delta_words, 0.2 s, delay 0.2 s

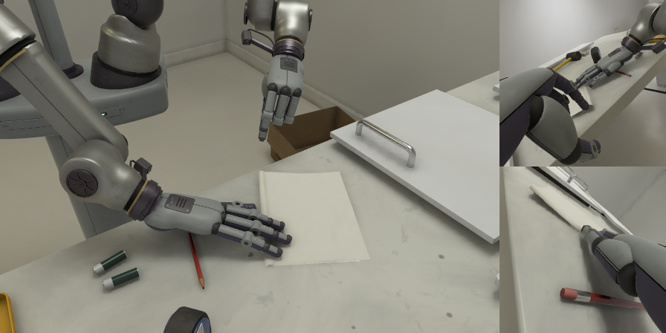R -67 532 473, 30 95 -6, 94 -31 -14, 34, tips 61 115 82, 34 159 105, 5 171 109, -22 160 106. L 14 429 697, -27 91 -32, -9 31 95, 25, tips 17 -18 137, 25 -84 138, 6 -36 99, -11 -31 89. Camera 1222, -2 60 80, 100 4 0

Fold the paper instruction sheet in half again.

R left 36 down 7 away 56 tipaway 1 tipleft 2 close 15t500500500i499496505m500492509r500499501 L right 0t500500500i500500500m500500500r500500500
